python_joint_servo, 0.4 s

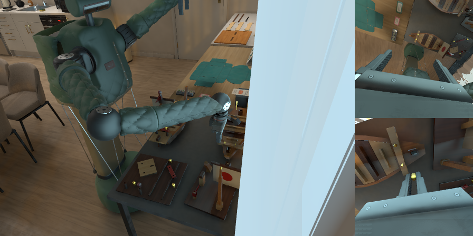R joints 90 39 -101 96 -92 79 -124, 818 -164 120, -1 -1 -100, 3 -100 1, 14. L joints 130 52 -87 119 -51 106 -98, 523 198 623, 0 0 -100, 14 -99 0, 110. Torso joints 695. Camera 1043 -1044 907, -36 73 -58, 92 39 -8
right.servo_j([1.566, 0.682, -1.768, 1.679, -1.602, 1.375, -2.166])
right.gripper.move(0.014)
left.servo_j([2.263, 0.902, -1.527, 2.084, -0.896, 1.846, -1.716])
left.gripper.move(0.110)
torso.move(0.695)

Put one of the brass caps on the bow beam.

right.servo_j([1.548, 0.610, -1.770, 1.601, -1.605, 1.358, -2.170])
right.gripper.move(0.000)
left.servo_j([2.258, 0.905, -1.529, 2.094, -0.901, 1.839, -1.713])
torso.move(0.700)
